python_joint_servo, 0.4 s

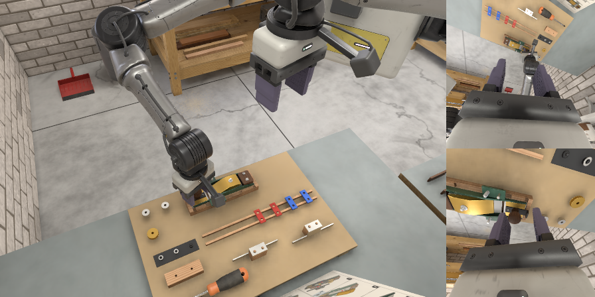R joints 74 39 -106 104 71 -69 -8, 463 -172 110, 0 0 -100, 98 -20 0, 43. L joints 118 17 -95 101 117 -89 -29, 439 -1 501, 0 0 -100, 93 -36 0, 52. Torso joints 463. Base. Camera 807 115 808, -56 -33 -76, -52 86 0
right.servo_j([1.298, 0.677, -1.845, 1.820, 1.238, -1.210, -0.139])
right.gripper.move(0.043)
left.servo_j([2.057, 0.304, -1.664, 1.763, 2.034, -1.545, -0.510])
left.gripper.move(0.052)
torso.move(0.463)
base.move(0.000, 0.000, 0.000)

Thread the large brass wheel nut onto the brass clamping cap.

right.servo_j([1.272, 0.605, -1.806, 1.420, 1.370, -1.145, -0.392])
